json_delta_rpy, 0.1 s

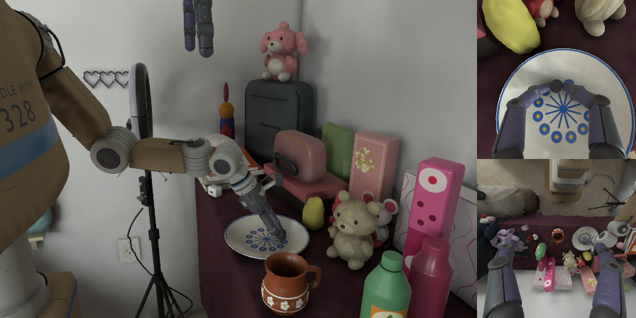R 336 -85 482, 0 0 -100, 0 100 0, 126, tips 0 -74 146, 0 74 147. L 561 151 21, 55 -13 -83, -24 -97 0, 18, tips 0 18 146, 0 -17 146. Camera 267 -577 496, 23 91 -34, 97 -25 0

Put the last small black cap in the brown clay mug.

{"left": {"grip": 0.03}}
